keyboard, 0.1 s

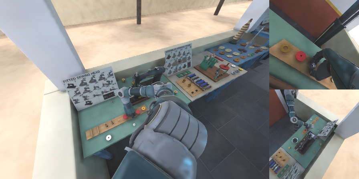R -29 773 364, 0 100 0, 45 0 -89, 20, tips 15 29 124, 23 66 125, 6 64 124, -10 40 63, -21 39 57. Base. Head -57 50. Camera 796, 0 77 64, 100 0 0

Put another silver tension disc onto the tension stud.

> r9 x15 little 0 1 -2
